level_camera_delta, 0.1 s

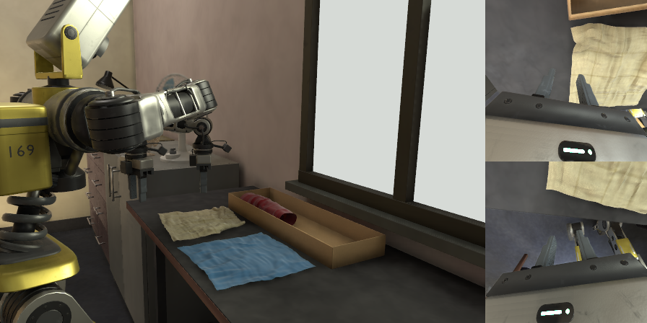R -315 327 1172, 0 100 0, 73 0 -68, 39. L -131 335 1315, -1 100 0, 15 0 -99, 42. Base. Camera 414, 0 18 98, 100 -1 0

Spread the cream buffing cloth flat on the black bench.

R516505514500489500500 L517504496500535499500 B500500500
